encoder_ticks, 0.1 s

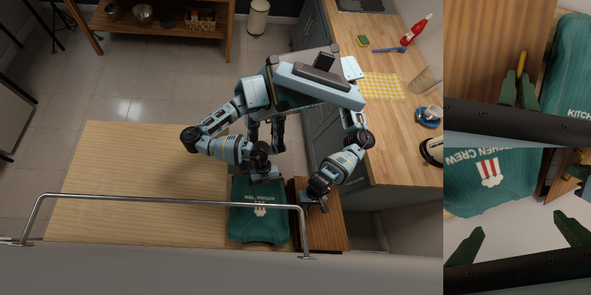R joints 92 72 -50 135 64 -80 -108, 486 -299 241, 66 10 -74, 13 96 24, 110. L joints 109 -7 -83 64 61 -83 53, 593 -112 126, 37 -6 -93, -30 -95 -6, 8. Torso joints 421. Base. Camera 609 -578 1131, -39 14 -91, 27 96 4
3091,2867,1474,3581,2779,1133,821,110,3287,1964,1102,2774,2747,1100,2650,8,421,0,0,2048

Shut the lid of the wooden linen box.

3090,2868,1473,3581,2779,1135,821,110,3278,1949,1108,2763,2724,1083,2665,5,421,0,0,2048
